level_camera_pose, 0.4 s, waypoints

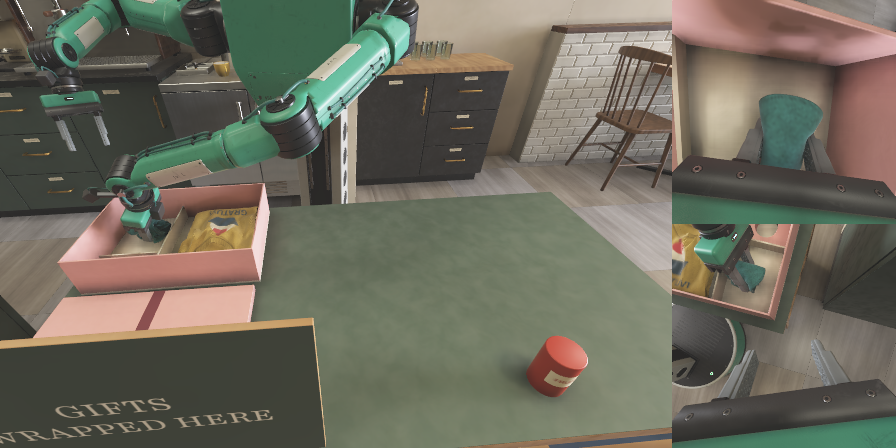R -647 323 782, 16 93 -34, -87 -3 -49, 65. L -500 515 661, -26 92 30, 3 -30 95, 41. Base. Camera 541, -1 61 79, 100 2 0
R338581446516593466413497451065 L375629415474592530503470595041 B500500500

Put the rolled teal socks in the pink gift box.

R338581446515593466413497451065 L375628417474592531503469595063
